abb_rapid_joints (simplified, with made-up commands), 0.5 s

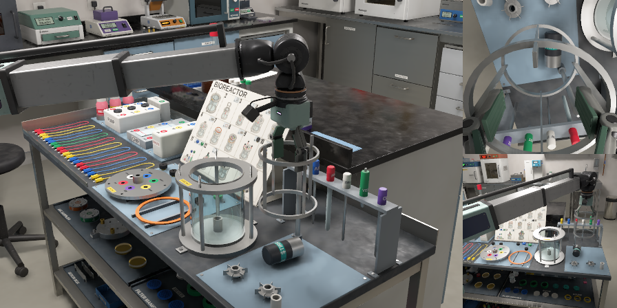R joints 42 97 211 211 0 -97 -33, 704 -584 1053, 0 0 -100, 15 99 0, 74. Torso joints 681. Base. Camera -18 -1361 1501, 55 75 -38, 80 -60 -2
MoveAbsJ [41.8,97.1,211.1,211.1,0.0,-96.9,-33.4], v10, fine, tool0;
g_MoveTo 74.3;
Set_torso [680.7];
Set_base [0.0,0.0,0.0];

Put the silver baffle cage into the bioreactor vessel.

MoveAbsJ [36.2,103.1,170.4,170.4,-0.1,-103.1,-33.1], v400, fine, tool0;
g_MoveTo 78.0;
